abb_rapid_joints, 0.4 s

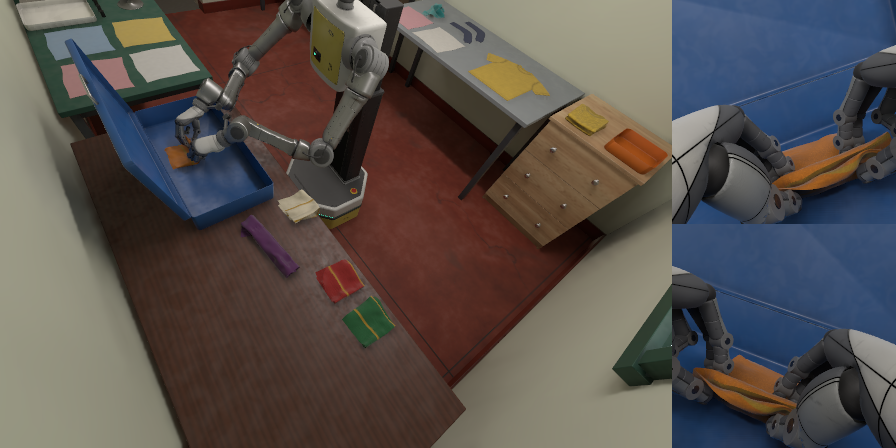R joints 37 24 -47 91 8 -50 68, 742 -34 809, 26 37 -89, 96 3 29, 5, tips 17 41 134, 26 63 135, 7 62 135, -11 43 71. L joints 30 13 -31 92 4 -56 52, 741 48 810, 28 -35 -89, -96 -3 -29, 3, tips 17 -41 134, 25 -61 136, 7 -61 135, -11 -43 71. Torso joints 677. Base. Camera 874 1030 1776, -39 -38 -84, -82 55 14
T_ROB_R: MoveAbsJ [37.5,24.4,-47.3,91.4,8.1,-50.3,67.9], vmax, fine, tool0;
T_ROB_R: g_MoveTo 4.8;
T_ROB_R: Set_thumb [17.0,41.3,134.1];
T_ROB_R: Set_index [25.7,62.7,134.5];
T_ROB_R: Set_middle [7.0,62.0,135.2];
T_ROB_R: Set_ring [-10.7,43.4,71.4];
T_ROB_L: MoveAbsJ [30.0,12.7,-31.1,92.0,3.6,-55.8,51.6], vmax, fine, tool0;
T_ROB_L: g_MoveTo 3.4;
T_ROB_L: Set_thumb [17.0,-41.1,134.3];
T_ROB_L: Set_index [25.2,-60.7,135.7];
T_ROB_L: Set_middle [7.0,-60.8,135.4];
T_ROB_L: Set_ring [-10.7,-43.2,71.4];
Set_torso [677.4];
Set_base [0.0,0.0,0.0];

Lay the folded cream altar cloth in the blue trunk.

T_ROB_R: MoveAbsJ [38.0,24.9,-47.5,92.3,10.3,-52.3,67.7], vmax, fine, tool0;
T_ROB_R: g_MoveTo 16.5;
T_ROB_R: Set_thumb [15.5,35.3,134.1];
T_ROB_R: Set_index [25.7,65.8,135.5];
T_ROB_R: Set_middle [7.1,66.6,135.0];
T_ROB_R: Set_ring [-10.7,43.4,71.6];
T_ROB_L: MoveAbsJ [30.8,12.9,-31.2,92.7,5.5,-59.0,51.4], vmax, fine, tool0;
T_ROB_L: g_MoveTo 13.6;
T_ROB_L: Set_thumb [15.9,-35.4,134.0];
T_ROB_L: Set_index [25.5,-65.7,135.7];
T_ROB_L: Set_middle [6.9,-65.8,135.4];
T_ROB_L: Set_ring [-10.8,-43.9,71.6];
Set_base [0.0,0.1,0.0];
